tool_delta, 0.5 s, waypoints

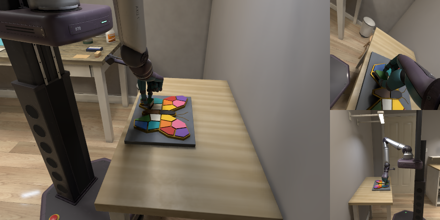R -59 389 688, 0 100 0, 33 0 94, 14, tips 15 26 125, 15 66 125, 6 45 63, -10 43 56, -22 41 51. Base. Camera 444, 1 54 84, 100 -2 0

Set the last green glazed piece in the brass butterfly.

R500499503500500497486t501510498i501491498m500500500r500500500l500500500 B500500500
